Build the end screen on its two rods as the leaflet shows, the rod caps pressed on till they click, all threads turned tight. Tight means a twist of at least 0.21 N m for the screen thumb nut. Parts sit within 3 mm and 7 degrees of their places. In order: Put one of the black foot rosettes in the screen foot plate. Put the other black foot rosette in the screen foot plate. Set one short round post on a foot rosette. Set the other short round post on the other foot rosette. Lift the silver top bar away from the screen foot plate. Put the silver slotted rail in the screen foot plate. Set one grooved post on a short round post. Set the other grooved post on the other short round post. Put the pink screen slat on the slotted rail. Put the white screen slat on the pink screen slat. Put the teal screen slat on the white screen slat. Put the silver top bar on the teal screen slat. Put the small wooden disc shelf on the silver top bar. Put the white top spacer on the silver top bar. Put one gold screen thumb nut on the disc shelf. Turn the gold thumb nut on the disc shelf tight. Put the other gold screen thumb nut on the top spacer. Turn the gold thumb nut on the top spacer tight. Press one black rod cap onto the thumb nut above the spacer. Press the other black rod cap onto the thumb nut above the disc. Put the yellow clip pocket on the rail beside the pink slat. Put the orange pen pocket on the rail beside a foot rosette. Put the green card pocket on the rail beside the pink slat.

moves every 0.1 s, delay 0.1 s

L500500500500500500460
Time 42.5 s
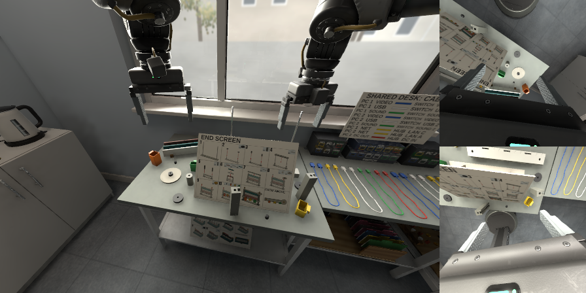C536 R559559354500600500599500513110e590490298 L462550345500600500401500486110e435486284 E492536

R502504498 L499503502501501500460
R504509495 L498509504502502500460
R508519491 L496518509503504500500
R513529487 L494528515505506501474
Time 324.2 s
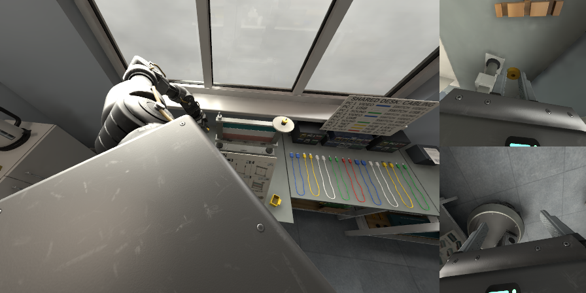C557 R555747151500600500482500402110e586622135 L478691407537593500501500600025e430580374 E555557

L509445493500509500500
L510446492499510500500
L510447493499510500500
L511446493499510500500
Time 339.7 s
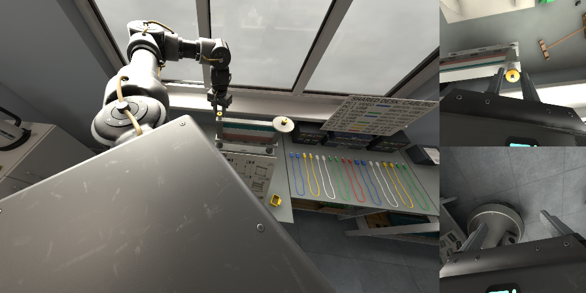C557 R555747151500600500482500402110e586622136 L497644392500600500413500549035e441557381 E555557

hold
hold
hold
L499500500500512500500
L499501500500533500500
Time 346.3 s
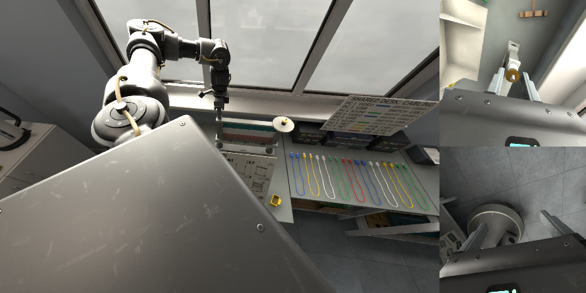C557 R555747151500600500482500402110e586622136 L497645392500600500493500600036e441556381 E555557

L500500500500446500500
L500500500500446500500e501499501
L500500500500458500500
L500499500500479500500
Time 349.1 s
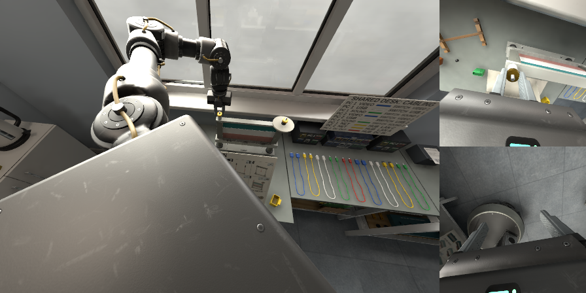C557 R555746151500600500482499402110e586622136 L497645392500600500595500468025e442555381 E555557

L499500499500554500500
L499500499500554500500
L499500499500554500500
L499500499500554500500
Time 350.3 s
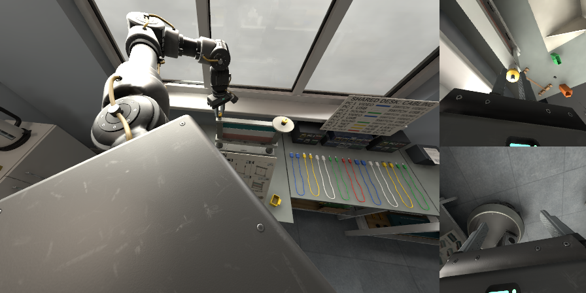C557 R555747152500600500482500402110e585622136 L497645392500600500410500456025e442552382 E555557

L499500500500521500500
L499500500500506500500
hold
hold
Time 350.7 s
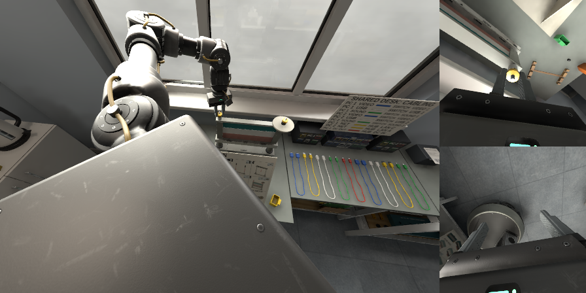C557 R555746151500600500482499402110e585622135 L497645392500600500403500474025e442552382 E555557

L499500500500500500511
hold
hold
hold
L501500500500488500500
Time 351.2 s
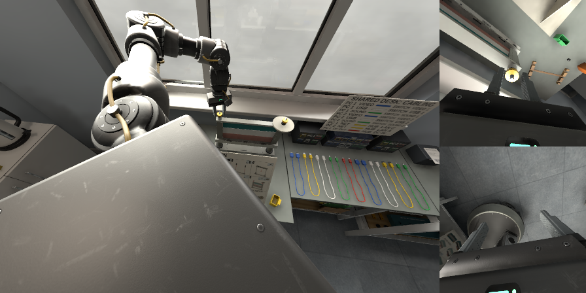C557 R555746151500600500482500402110e586622135 L497645392500600500403500474036e442552381 E555557

L501500500500467500500
L500500500500452500500
L500500500500447500500e501500499
L500500500500446500500
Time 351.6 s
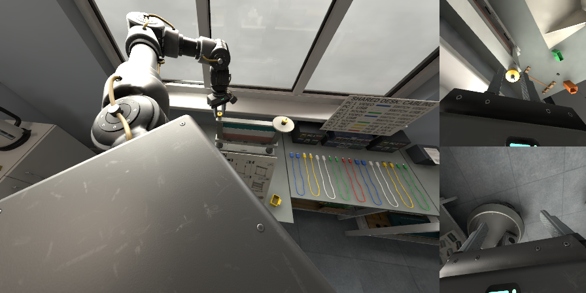C557 R555746152500600500482500402110e585622135 L497645392500600500421500438036e442553381 E555557

L500499500500446500500
L500500500500446500500
L500500500500447500500
L500500500500446500500e500499499
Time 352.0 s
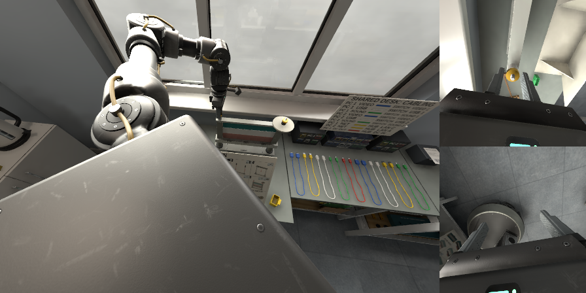C557 R555746152500600500482500402110e586622135 L497645392500600500498500400036e442554381 E555557

L500500499500446500500
L500499499500446500500
L500500500500446500500
L500500500500446500500
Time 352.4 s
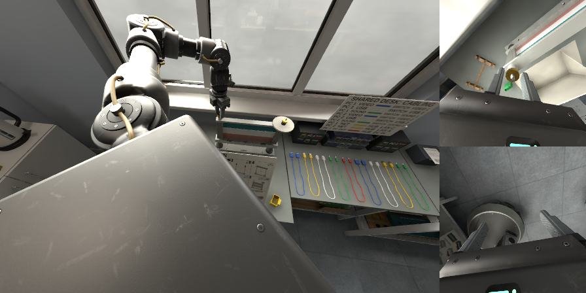C557 R555747152500600500482500402110e585622135 L497645392500600500562500421036e442554381 E555557

L500500500500446500500
L500500500500446500500e500500501
L500500500500446500500
L500500500500446500500
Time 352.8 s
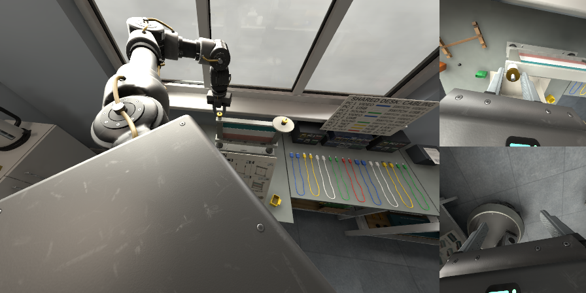C557 R555747151500600500482500402110e585622135 L497645392500600500599500488036e442555381 E555557

L499500500500446501500
L500500500500446500500
L501500500500446500500e500499500
L499500500500446500500
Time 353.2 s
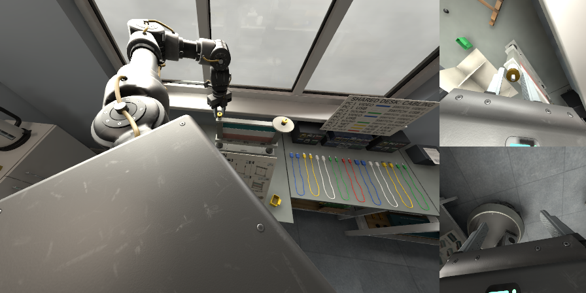C557 R555747152500600500482500402110e585622136 L497645392500600500579500562036e442556381 E555557

L500499500500447500500
L500500499500447500500
L500500500500446500500
L500500500500446500500
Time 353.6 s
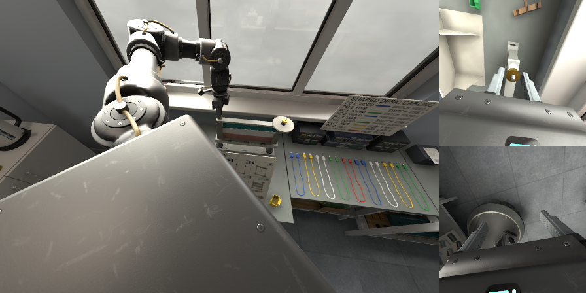C557 R555747152500600500482500402110e585622136 L497645392500600500503500600036e441557381 E555557

L500500500500446500500e501499501
L500500500500447500500
L500499500500447500500
L500500499500458500500
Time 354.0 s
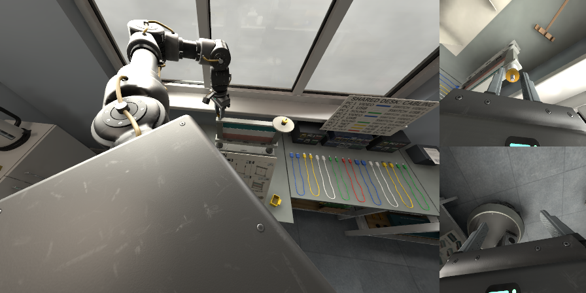C557 R555747151500600500482500402110e585622135 L497645392500600500431500572036e441557381 E555557

L500500500500478500500
hold
hold
hold
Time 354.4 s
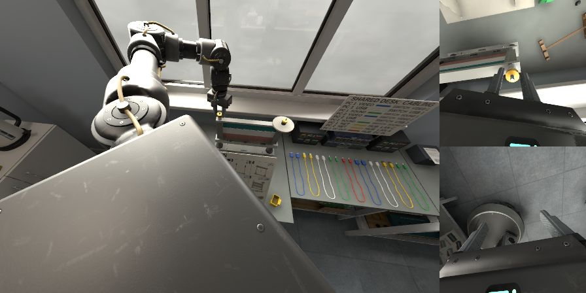C557 R555746151500600500482500402110e586622135 L497645392499600500413499549036e442557381 E555557

L500500499500500500464
hold
L500500500
hold
L500500500500512500500
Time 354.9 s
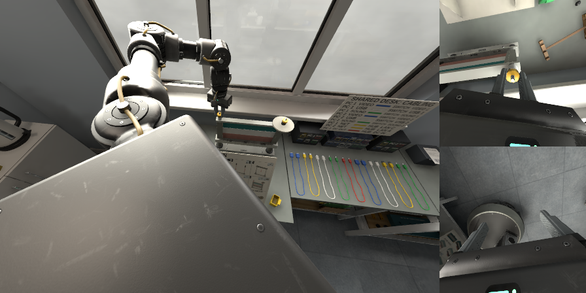C557 R555747152500600500482500402110e585622135 L497645392499600500413500549025e441557381 E555557

L500500500500533500500
L500500500500548500500e501496501
L500500500500552500500
L500500500499554500500
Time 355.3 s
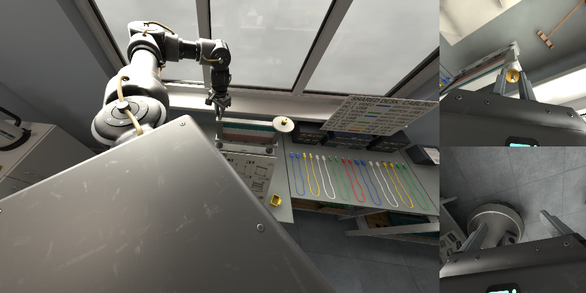C557 R555747151500600500482500402110e586622135 L497645392500600500440500580025e442557381 E555557

L500500500499554500500
L500500500500553500500
L500500500500554500500
L500500499500554500500e500495501
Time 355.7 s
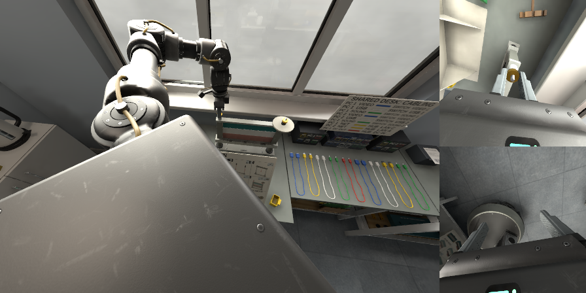C557 R555747151500600500482500402110e585622135 L497645392500600500513500599025e442557381 E555557

L500500499499554500500
L500500499499554500500
L500500499499554500500
L500500499500554500500
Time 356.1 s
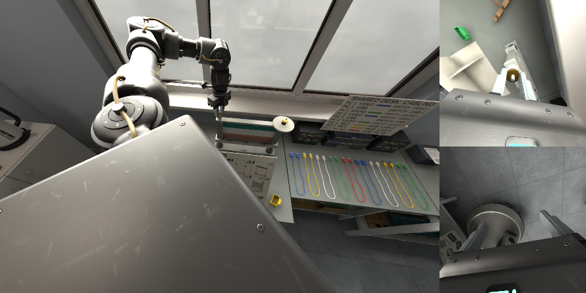C557 R555746151500600499482499402110e586621135 L497645392500600500580500561025e442555381 E555557

L500500499500553500500
L500500499500554500500
L500500498500553500500e500496501
L499500499500554500500
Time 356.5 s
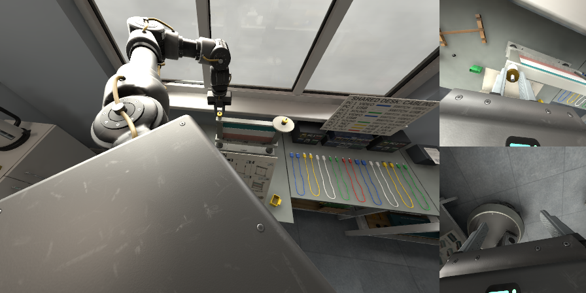C557 R555746151500600500482499402110e586622135 L497645392500600500599500487025e442555381 E555557

L499500499499554500500
L499500499500553500500
L499500499500554500500
L499500499500554500500e501496499
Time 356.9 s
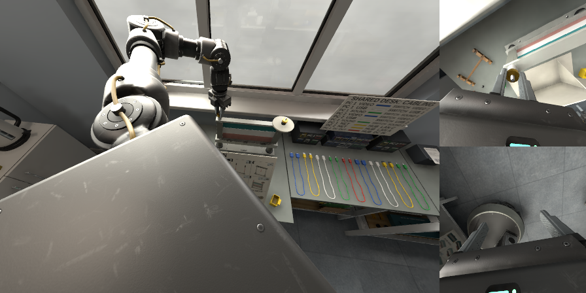C557 R555746152500600500482500402110e585622135 L497645392500600500561500421025e442554381 E555557

L499500499500554500500
L499500499500554500500
L498500499500553501500
L498500500500554501500
